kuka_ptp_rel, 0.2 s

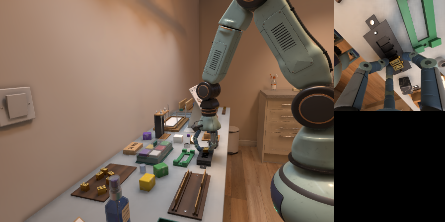R joints 20 15 135 4 24 35, 297 -121 39, -2 -1 -100, 52 -85 0, 25, tips 0 -9 146, 35 21 147, -10 6 147. Torso joints 276. Base. Camera 179 640 369, 37 -91 -20, -93 -36 -4

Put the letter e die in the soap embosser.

PTP_REL {A1 0.02, A2 -0.03, A3 0.04, A4 0.03, A5 -0.01, A6 -0.05}
GRIP(11.5)
SET_thumb({thumb_x 0.0, thumb_y -4.7, thumb_z 1.3})
SET_index({index_x -4.3, index_y -2.2, index_z 0.0})
